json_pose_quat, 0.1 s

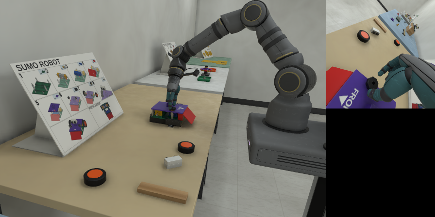R 475 -18 90, 1 0 -100, 9 100 0, 22, tips 13 15 104, 13 64 106, 6 36 62. Base. Camera 263 868 378, 26 -91 -32, -96 -29 5
{"arm": {"position": [0.475, -0.018, 0.090], "rotation": [0.004, 0.044, 0.999, -0.001], "gripper": 0.022, "thumb": [0.013, 0.015, 0.104], "index": [0.013, 0.064, 0.106], "middle": [0.006, 0.036, 0.062]}, "base": [0.000, 0.000, 0.000]}

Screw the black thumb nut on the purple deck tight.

{"arm": {"position": [0.475, -0.019, 0.084], "rotation": [0.004, -0.280, 0.960, 0.000], "thumb": [0.012, 0.015, 0.104], "index": [0.013, 0.063, 0.106], "middle": [0.006, 0.037, 0.062]}}
